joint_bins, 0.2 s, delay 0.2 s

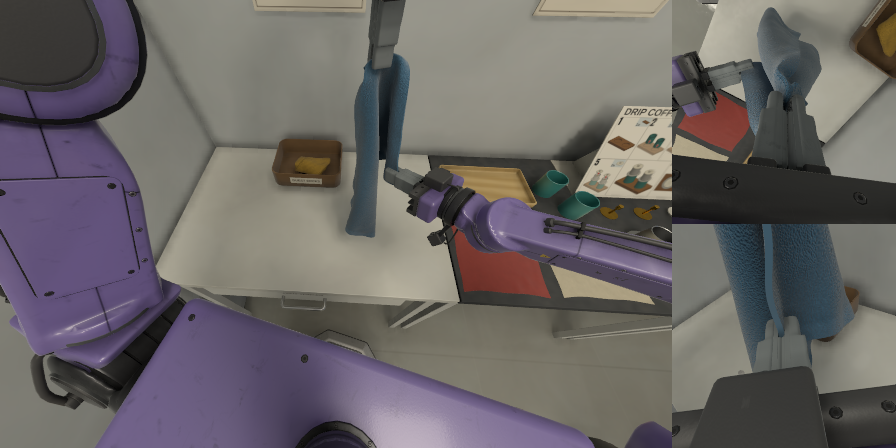R joints 118 55 59 134 -9 18 -79, 476 3 1131, 52 83 -21, 85 -53 -1, 3. L joints 157 -4 29 56 37 -127 17, 503 67 1326, -1 0 -100, 82 57 -1, 5. Torso joints 773. Base. Head 17 58. Camera 124 18 1474, 50 16 -85, 29 -96 0

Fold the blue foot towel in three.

124 129 129 124 127 123 130 1 121 124 128 118 131 123 131 0 128 87 127 143 128 128
